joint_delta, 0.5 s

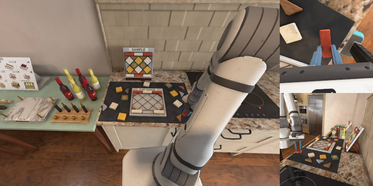R joints 32 18 136 0 26 33, 362 -192 974, 0 0 -100, -91 -41 0, 23. Torso joints 574. Base. Camera 2 143 1603, 66 -5 -75, -8 -100 0

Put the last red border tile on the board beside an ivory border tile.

R291475539507484853477
